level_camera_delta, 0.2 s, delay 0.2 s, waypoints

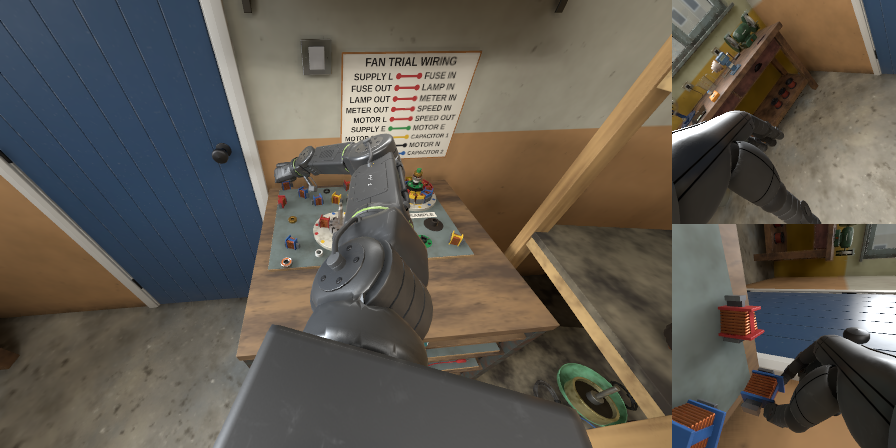R -187 480 748, -13 70 70, -98 1 -19, 13, tips 13 22 104, 13 58 105, 5 37 54, -8 35 48, -18 35 43. L -504 340 -221, 0 100 0, 97 0 -26, 81, tips 13 10 103, 18 -89 104, 3 -90 105, -11 -90 102, -24 -88 86. Base. Head -75 43. Camera 1406, 0 68 73, 100 0 0

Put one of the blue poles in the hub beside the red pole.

R530490440500529501487t501509498i501491498m500500500r500501499l501499500 L500500499500500500500 B500500500 E505500
